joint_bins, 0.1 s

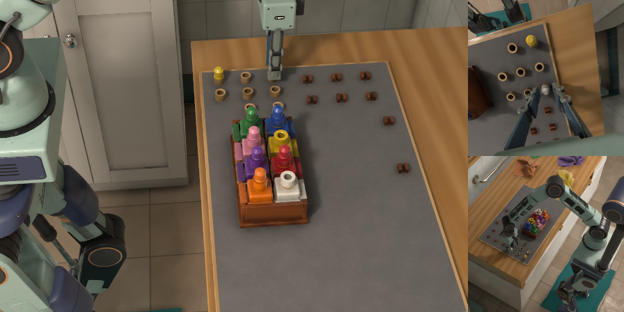R joints -10 47 24 98 -27 41 46, 491 235 52, 0 0 -100, -1 100 0, 33. Torso joints 418. Base. Camera 333 -857 1037, 5 65 -76, 100 -8 0

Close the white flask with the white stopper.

128 129 128 127 128 128 128 18 128 128 128 128
